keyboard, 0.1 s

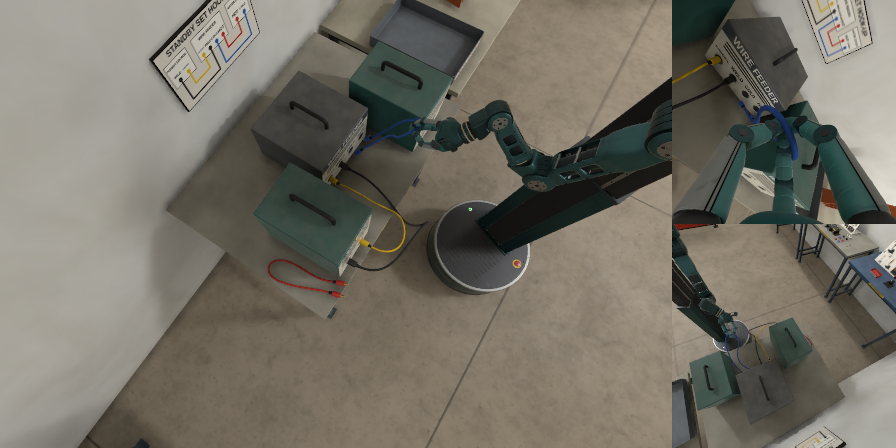R 224 933 590, -74 47 48, 28 -44 85, 0, tips 0 -6 153, 5 3 152, -5 3 151. Base. Camera 2102, -3 96 29, 100 3 0

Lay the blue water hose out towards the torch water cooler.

> d14 f13 s9 z42
